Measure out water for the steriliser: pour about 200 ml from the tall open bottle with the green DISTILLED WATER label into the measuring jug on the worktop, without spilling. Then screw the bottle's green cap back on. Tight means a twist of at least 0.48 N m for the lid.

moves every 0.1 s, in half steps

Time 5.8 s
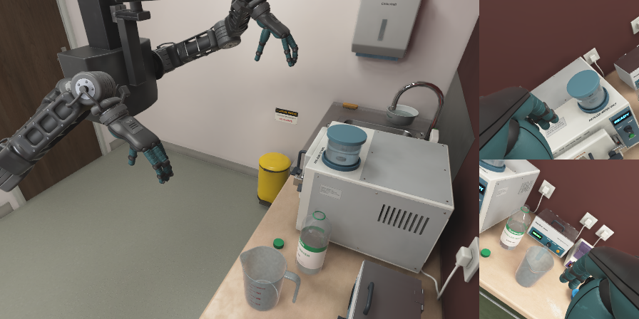C534 R444609404500600500590500456096t515488623i521606624m504606625r487607622e348614409 L528568496500600500411500545096t515512623i521394624m504394625r487393622e488567584

hold
R500496500 L500496500
R500486500e500486500 L500486500e500486500
R500470500e500470500 L500470500e500470500
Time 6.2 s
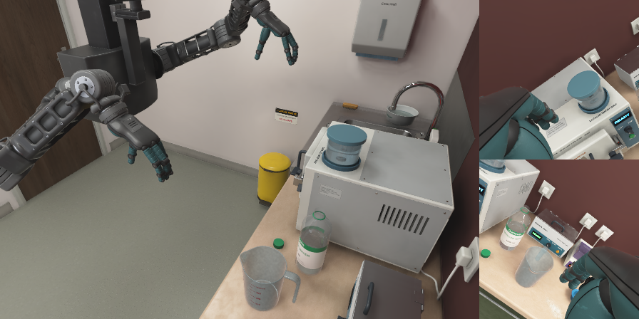C534 R444607404500600500590500456096t515488623i521606624m504606625r487607622e349613409 L528566496500600500411500545096t515512623i521394624m504394625r487393622e488566584

R500456500e500458500 L500456500e500458500
R500446500e507456499 L500448500e497452497
R500448500e507456499 L500448500e496452495
R502456499e503460500 L500456500e499458498
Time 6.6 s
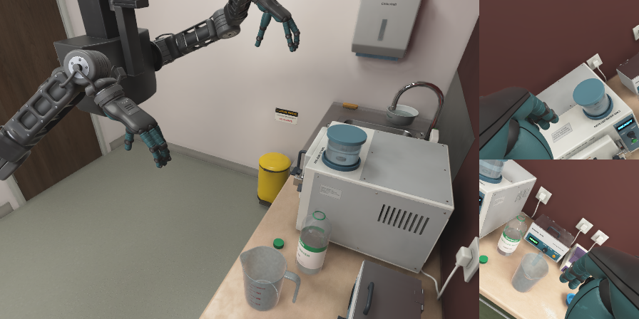C534 R444598404500600500590500456096t515488623i521606624m504606625r487607622e349604409 L528557496500600500411500545096t515512623i521394624m504394625r487393622e488556583

R500462500e500460500 L500462500e500460500
R500464500e497460500 L500462500e501462502
R500462500e497460500 L500462500e501460502
R500458500e500458500 L500458500e500458500
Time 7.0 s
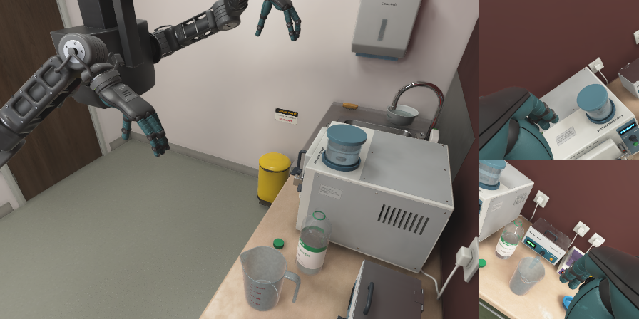C534 R444589404500600500590500456096t515488623i521606624m504606625r487607622e349596409 L528548496500600500411500545096t515512623i521394624m504394625r487393622e488548583

R500456500e500458500 L500458500e500458500
R500458500e500458500 L500456500e500458500
R500460500e498458501 L500460500e500458500
R500464500e496460501 L500464500e501462502
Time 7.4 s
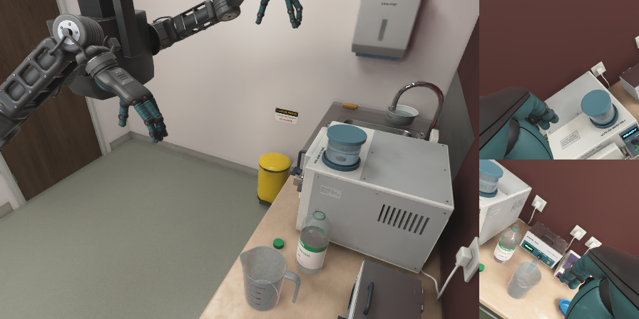C534 R444580404500600500590500456096t515488623i521606624m504606625r487607622e349587409 L528539496500600500411500545096t515512623i521394624m504394625r487393622e488539583

R500474500e490464501 L500476500e504470505
Le504484505
hold
hold
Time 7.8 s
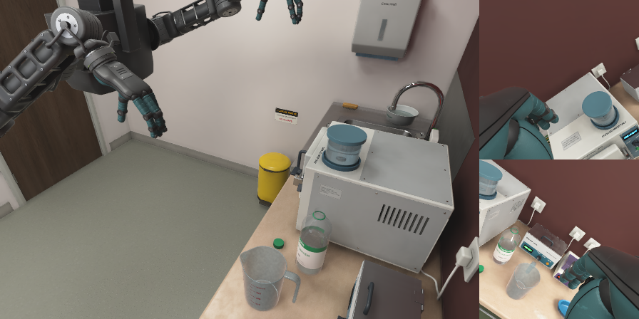C534 R444578404500600500590500456096t515488623i521606624m504606625r487607622e348582409 L528537496500600500411500545096t515512623i521394624m504394625r487393622e488535584

hold
hold
B501500500
B507500500
B517500500
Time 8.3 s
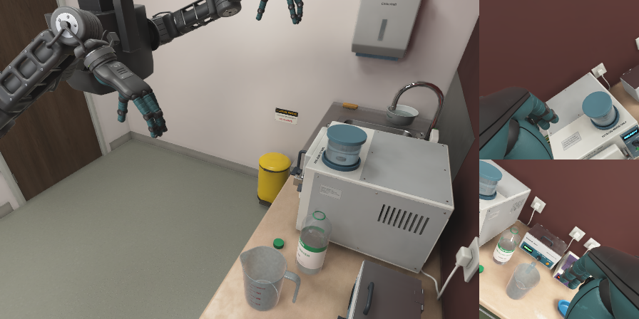C534 R444578404500600500590500456096t515488623i521606624m504606625r487607622e349582409 L528537496500600500411500545096t515512623i521394624m504394625r487393622e489535583

B530499500
B542499500
B551499500
B559499500
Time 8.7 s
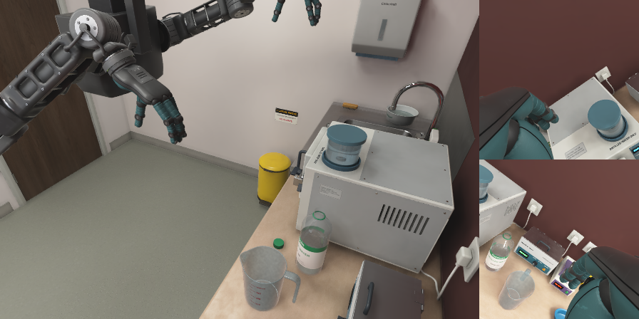C534 R458578397500600500590500456096t515488623i521606624m504606625r487607622e363582402 L542537488500600500411500545096t515512623i521394624m504394625r487393622e503535576

B564498500
L502498499 B568498501
B569499501
B568499500
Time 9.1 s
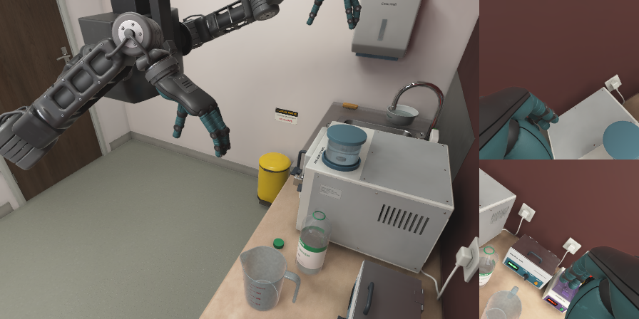C534 R483578384500600500590500456096t515488623i521606624m504606625r487607622e387582389 L567537476500600500411500545096t515512623i521394624m504394625r487393622e527535563

B564498500
B558498500
B550499500
B541499500
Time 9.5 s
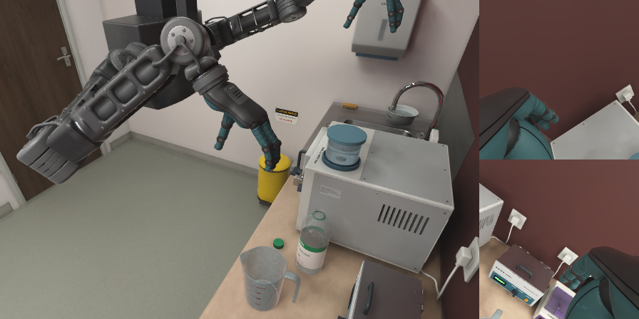C534 R503578373500600500590500456096t515488623i521606624m504606625r487607622e409582377 L587537465500600500411500545096t515512623i521394624m504394625r487393622e549535552

B530499500
B518500500
B506500498
B500500489
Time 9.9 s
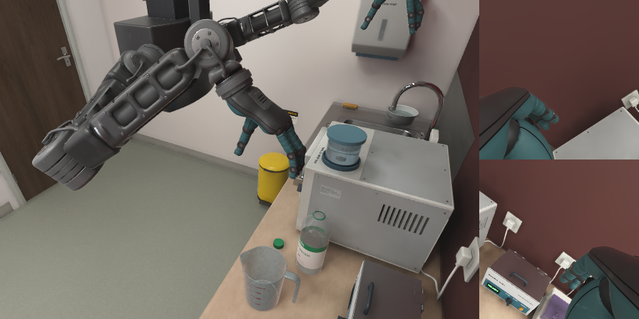C534 R513578368500600500590500456096t515488623i521606624m504606625r487607622e417582373 L597537460500600500411500545096t515512623i521394624m504394625r487393622e557535547

B499500473
B500500455
B500500442
B500500433
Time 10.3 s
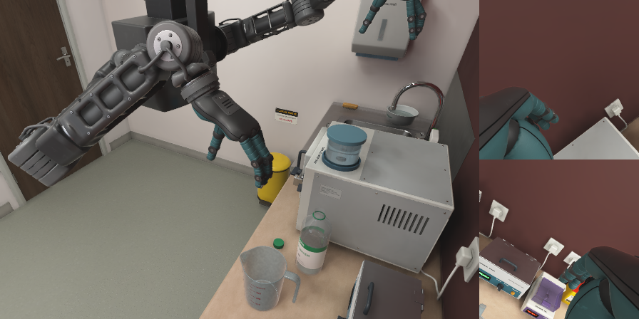C534 R496578362500600500584500446096t515488623i521606624m504606625r487607622e401582377 L589537443500600500416500555096t515512623i521394624m504394625r487393622e560535535

B501500429
B501500431
B500500438
B500500449
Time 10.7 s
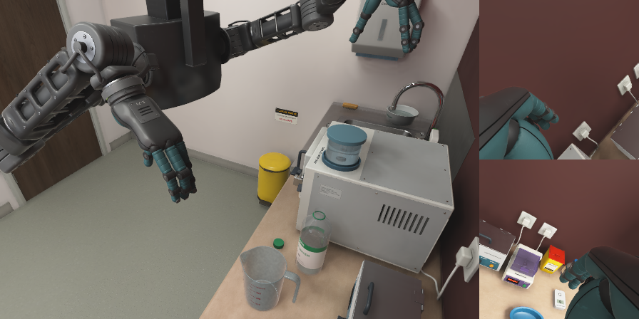C534 R465578355500600500572500431096t515488623i521606624m504606625r487607622e375582389 L573537417500600500429500570096t515512623i521394624m504394625r487393622e562535512

B500500464
B500500481
hold
hold
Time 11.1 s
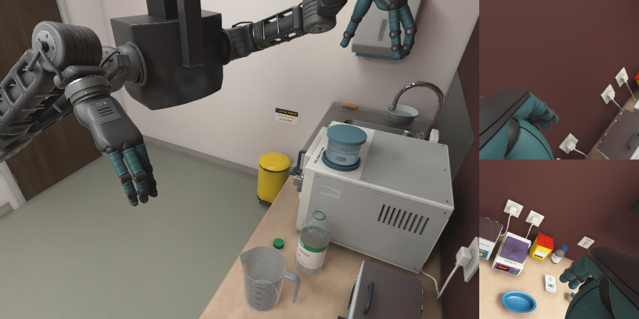C534 R454578354500600500567500426096t515488623i521606624m504606625r487607622e367582394 L566537408500600500434500575096t515512623i521394624m504394625r487393622e562535504

hold
hold
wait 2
Lr500504501
Li501500500m501500500r500524499
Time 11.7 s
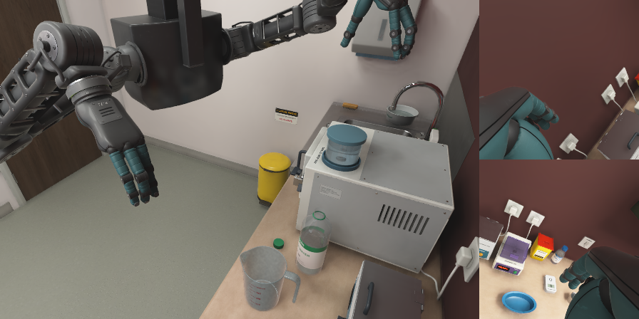C534 R454578354500600500567500426096t515488623i521606624m504606625r487607622e367582394 L566537408500600500434500575096t515512623i521394624m504394625r487393622e562535505

Li502500500m502500500r501558481
Li502500500r502560455
Lr503539449
hold
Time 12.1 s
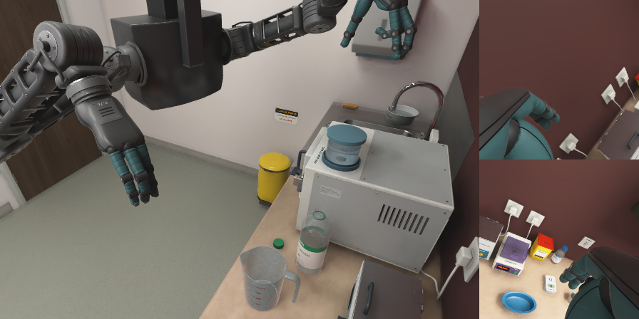C534 R454578354500600500567500426096t515488623i521606624m504606625r487607622e367582394 L566537408500600500434500575096t515512623i523395624m506394625r489457591e562535505

Lr501500485
Lr500500495
Ri500501500 Lr500499497
Rt500495498i500506497m500503498r500501500
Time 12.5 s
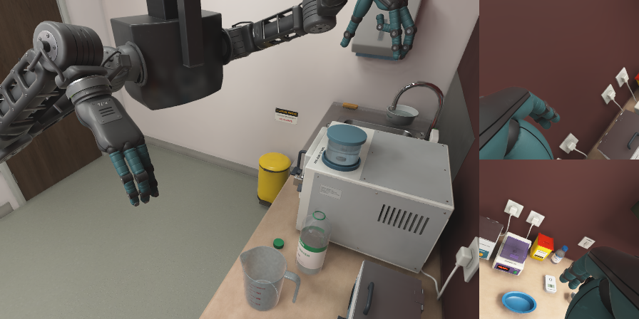C534 R454578354500600500567500426096t515488623i521606624m504606625r487607622e367582394 L566537408500600500434500575096t515512623i523394624m506394625r490460567e562535505

Rt499488494i500514492m500510494r500506497
Rt499481489i500518489m500518489r500511494
Rt501480485i500519486m500518487r500519487
Rt498487489i500513488m500511491r500514489
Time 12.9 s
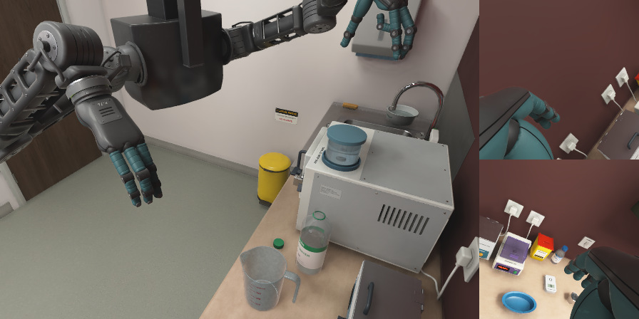C534 R454578354500600500567500426096t514473616i521619618m504619617r487615618e367582394 L566537408500600500434500575096t515512623i523394624m506394625r490459566e562535505

Rt500494493i500508492m500508493
Rr500507494
hold
Rt501505505i500491508m500491508r500492507 L494506502t500492501i501511501m500508500
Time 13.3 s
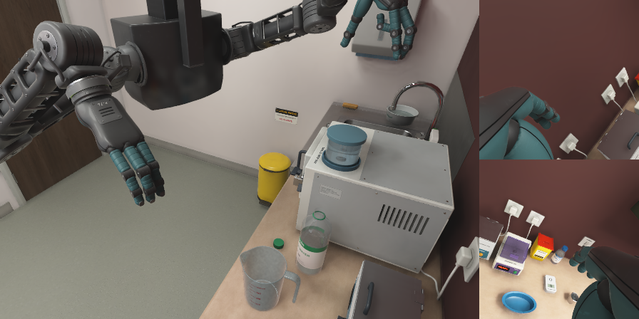C534 R454578354500600500567500426096t515464606i521630607m504630609r487628607e367582394 L566537408500600500434500575096t515512623i523394624m506394625r490459566e562535505

Rt500512510i500487510m500488510r500488510 L474526512500496500500t500488501i501515501m500512500
Ri500486510m500487509r500487510 L452548524500492500500t500487501i500514500m500512500
Rt500510507i500493505m500494504 L436564530500488500500t500488500i500511500m500512500
R502502499i500496503m500495503r500496502 L428572533501486502500t500487500i500505500m500512500
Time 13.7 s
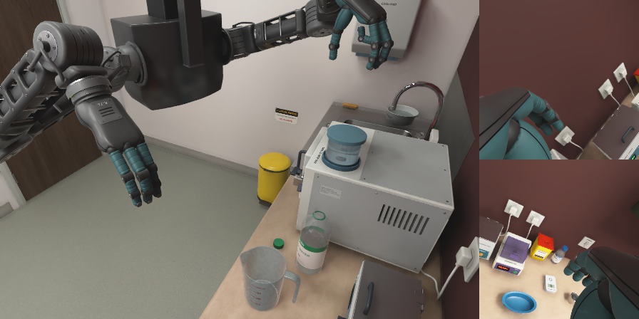C534 R454578354500600500567500426096t515476616i521616618m504617619r487617616e367582394 L558545412500600500430501571073t515498624i524411625m506408625r490459566e565539508

R506508495502500496500t500504502 L424576535501486502500t500494500i500506500m500511500
R512518492505500490500t500499500i500496502m500498501 L428580533501488502500t500495500i500505500m500505500e515526511
R516528488508500485500t500493495i500499500 L436588530500490500500i500502500m500501500
R521534487508500482500t500498499 L449596523t500488499i500505500m500504499r500500498
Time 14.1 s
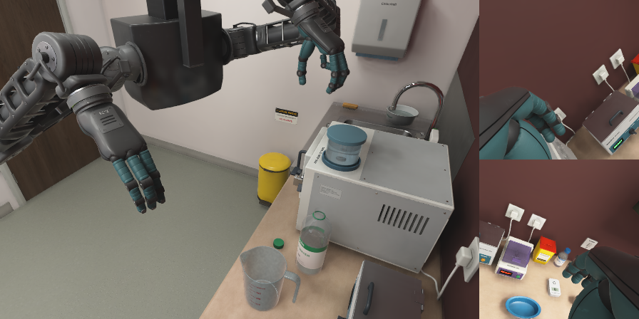C534 R456580353504600503567499426096t515478618i521613620m504614620r487615617e366584395 L544560418500600500425500566058t515490624i524418625m506417625r490459566e569545510

R522536486507500481500t500506502i500498501m500499501 L463604516501498502500t500499500i500501500m500501500r500501500
R524536487508498479500t500502501i500501500m500500501 L477608510t499500500
R525536492508498479500t500503501m500501500 L487612506t500504500r500500501e512544508
R526536493508500479500t500498499m500501500 L493614504500502500500
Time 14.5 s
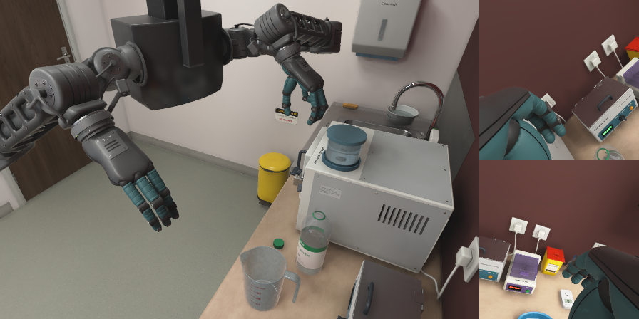C534 R462589350520598510567494426096t515479618i521613620m504614621r487615617e365589397 L537584422500600500423500564053t515487624i524419625m506418625r490460566e571556510

R526536496510500481500t501501501 L494614502500504500500
R526536496510498481500t500501501m500499500 L496614501500504500500
R524534497507498481500m500499500 L497612503500504500500
R525536502507500481500t500501500e501520510 L497612503500504500500e502546506
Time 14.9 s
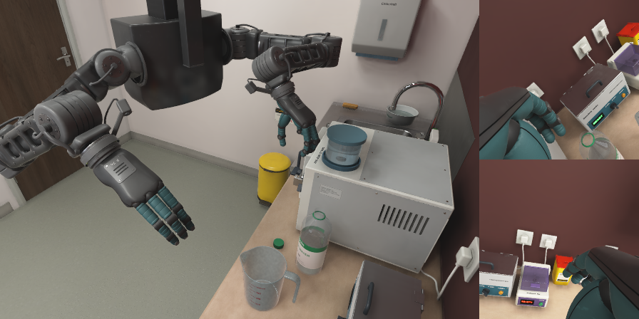C534 R468596350533593516567489426096t515480619i521614620m504614621r487615617e365596400 L536608422500600500425500566054t515488624i524419625m506418625r490460566e573567512

R524536503508500479500e503538519 L494614502500504500500e503544503
R524536503508500479500 L496614501500504500500e498550504
R525538507508500479500 L495614504e494550500
R525536507507500481500 L497612503500504500500
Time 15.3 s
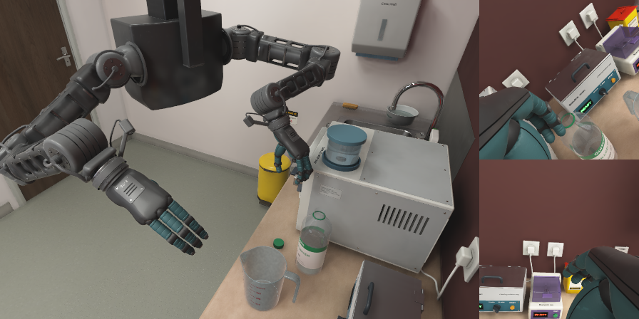C534 R473602351545587521565485426096t515480619i521614620m504614621r487615617e366604403 L536629423500600500427500568054t515488624i524419625m506418625r490460566e573577513

R525536507507500481500 L496612501
R525538510508500479500 L496614501500504500500
R525536513508502479500 L494614502e486548496
R525536513506502479500 L495614504500504500500e485548498
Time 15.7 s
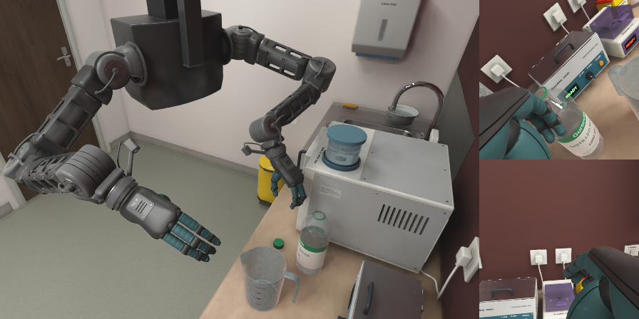C534 R479609353557578526562480425096t515480619i521614620m504614621r487615617e368613408 L535652423500600500428500570054t515488624i524419625m506418625r490460566e570587513

R525534513506502479500 L497612503e483546496
R523534514507504481500 L495612504500504500500e479550494
R519530513505504485500 L494610502e476550494
R518524511504502486500 L494602502500504500500e475548495
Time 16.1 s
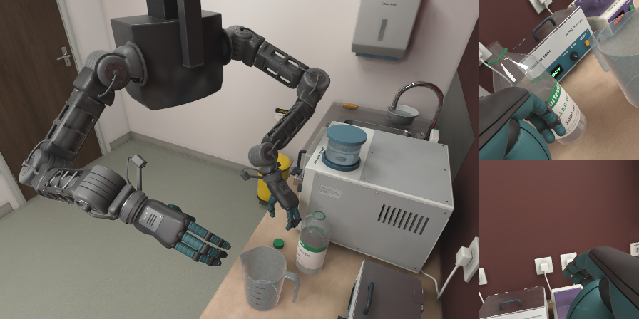C534 R484616356568568528557474422096t515480619i521614620m504614621r487615617e370621415 L534678423500600501430499572054t515488624i524419625m506418625r490460566e566597511

R512518508504502489500 L497580503e479538497
R510512505 L498554501497502500500e485526498
L500526500
hold
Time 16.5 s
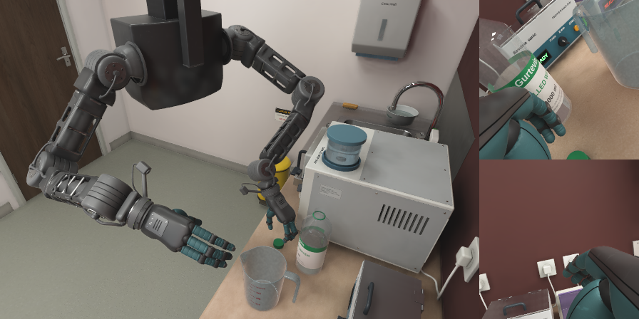C534 R487619357572564528555473421096t515480619i521614620m504614621r487615617e372624417 L533691424500600500431500573054t515488624i524419625m506418625r490460566e563603511

L502498499500500500500
hold
R501502502500500497500 L502508499
R505510506502502493500 L503532497
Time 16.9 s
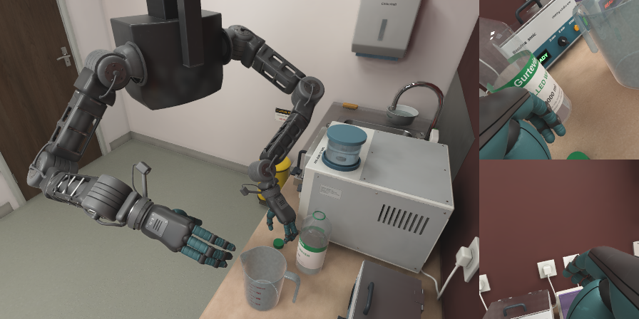C534 R487619357572563528555472421096t515480619i521614620m504614621r487615617e372624417 L533691424500600500431500573054t515488624i524419625m506418625r490460566e563603511

R513520512504504489500 L503552497t500498500i500501500m500501500
R521528518505506485500 L503554500t501489499i500505499m500505499r500500499
R521530518505506485500e507524529 L503542500t500498500i500501500m500501500r499500500e485516492
R515518511e483492502 L502522499t500487499i499506500m500506499r500500499
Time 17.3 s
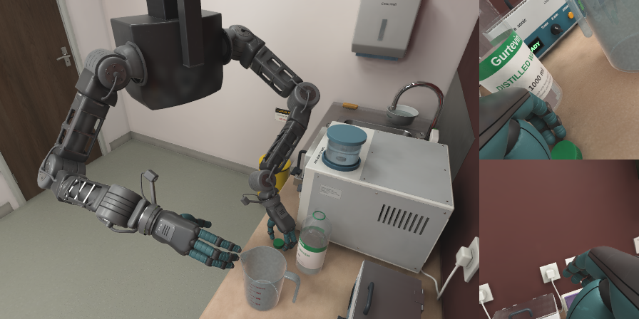C534 R491624361579554527549470418096t515480619i521614620m504614621r487615617e373629423 L534702423500600500431500573046t516482624i524421625m506421625r490460566e559608510

Re462458472 L499506498t500500501i500501500m500501500r500500501
R499498498499500498500e455440460 Lt500502500i500501500
Re457436460 L500500500t500506501
Re465434459
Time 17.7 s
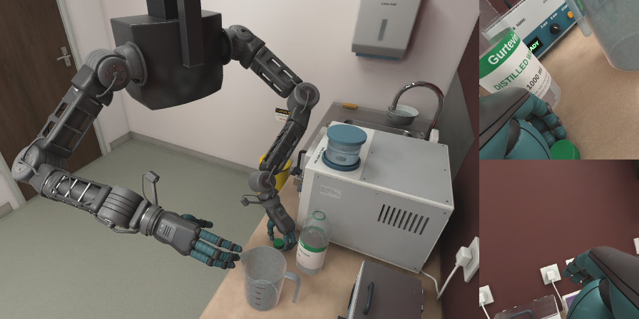C534 R491624361580554527548469418096t515480619i521614620m504614621r487615617e365619416 L534702423500600500431500573045t515483624i524423625m506423625r490460566e559608509

R502498499e472432458
Re477432462
Re485436465
Re486438469
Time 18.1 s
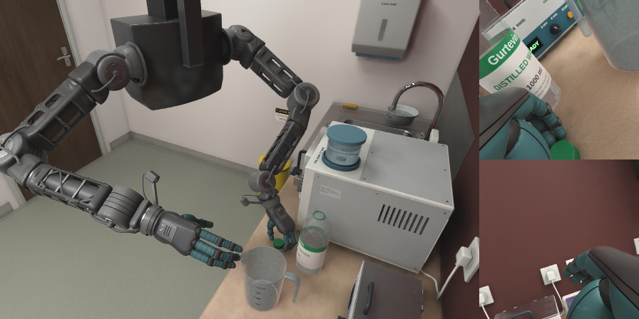C534 R491624361580554527548469418096t515480619i521614620m504614621r487615617e360605408 L534702423500600500431500573046t515484625i524423625m506422625r490460566e559608509

Re492442473
Re495448476
Re497454479
Re498460483
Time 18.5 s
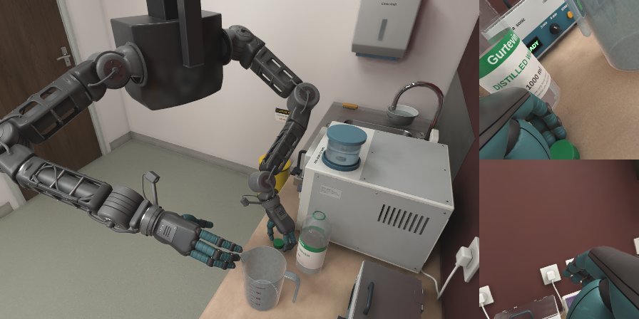C534 R491624361580554527548469418096t515480619i521614620m504614621r487615617e359594403 L534702423500600500431500573046t515484625i524423625m506422625r490460566e559608509

Re501466486
R501502502502500499500e504476489 Lt500494499i500504500m501504500
R512516511503502492500e506488492 Lt500494500
R521528521505506485500e515508492 Lt500494500i500504500m500504500
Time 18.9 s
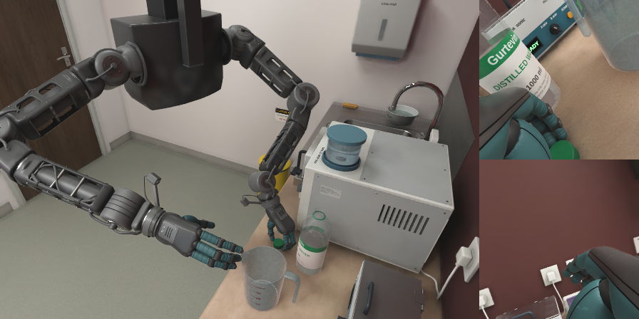C534 R493626362582551526546469417096t515480619i521614620m504614621r487615617e360589401 L534702423500600500431500573038t515479624i524426625m507426625r490460566e559608509

R529534528507510481500e519522494 Lt500496500i500504500m500504500
R529536528508512482500 Lt500496500i500504500m500504500
R531536529507512483500 Lt500496500i500504500m500504500
R530536532505512482500 Lt500501500i500499500m500504500
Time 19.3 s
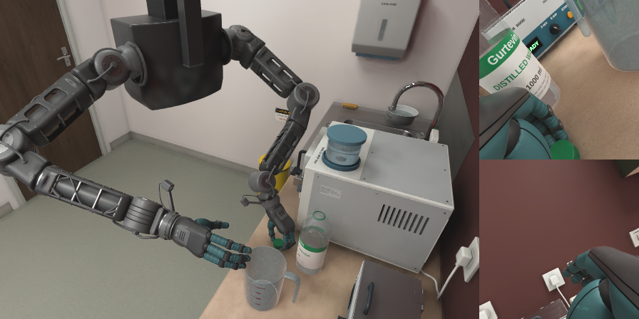C534 R499633368590538522535468412096t515480619i521614620m504614621r487615617e364595400 L534702423500600500431500573031t515476625i524430625m506430625r490460566e559608509

R533534532505514482500 Li500499500m500501501
R533532535508514482500 L500496500t501488497i499506499m500504499r500500498
R534530536510514484500 L500468500t502475493i499512498m499508497r500500497
R536530538508514485500 L500434500t501479494i499510498
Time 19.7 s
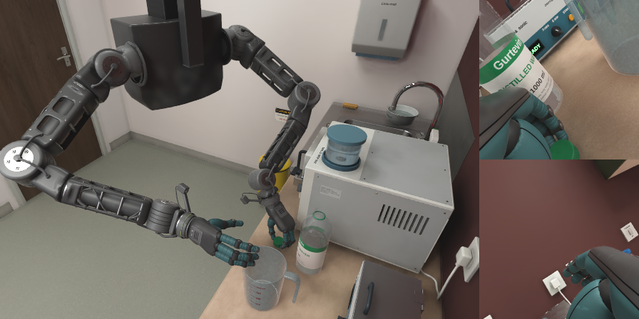C534 R506639374596526514522470407096t515480619i521614620m504614621r487615617e370607402 L534698423500600500431500573028t516474624i524430625m506431625r490460564e560607510

R539528538508516488500 L502406499t501480494i499510497m500509496r500500497e532454509
R538526541508516488500 L501394502t501479494i499512497m500510496r500500497e533446508
R538524541509518486500 L500386500t502476492i498513496m500511495e532446509
R538522541509518486500 L500388503t502473490i498514496m500513495r500500497e529448509
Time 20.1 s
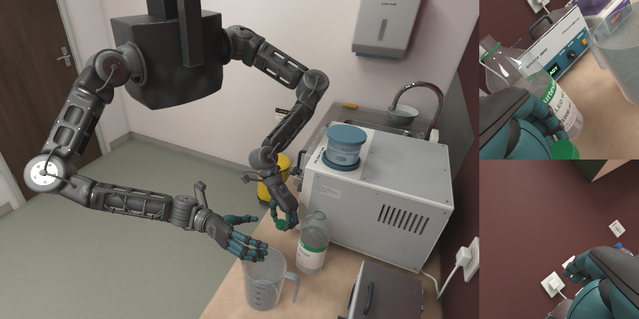C534 R513643381598517505510473404096t515480619i521614620m504614621r487615617e378618407 L534679423500600500431500573027t515474624i524431625m506431625r490460561e566597512

R538520544509518489500 L500388506t503470489i498515496m500514495e526446509
R538518544511518491500 L497388508r500499497e523448512
R538516544511518491500 L496386511r500499497e520448511
R539516545511518491500 L495388515e519450513
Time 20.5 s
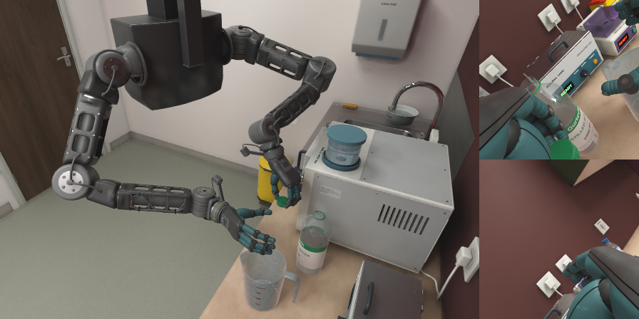C534 R522647391599509492494481402096t515480619i521614620m504614621r487615617e388629415 L533652425500600500431500573027t516473624i524431625m506431625r490459557e571587514

R538512544509518492500 L496388517e517450514
R539508545510518494500 L496390520r500499499e515450514
R537508545510520494500 L495390518e512448511
R535508546510520494500 L496396517e511454512
